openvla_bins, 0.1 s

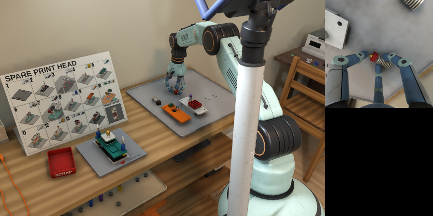R 62 -94 1535, -6 82 57, -59 -49 64, 33, tips 0 -36 146, 16 9 148, -17 9 149. Base. Camera 826, 6 -82 -57

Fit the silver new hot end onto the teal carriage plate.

128 126 127 128 128 128 28 128 128 128 128 128 128 128 128 128 128 128 128
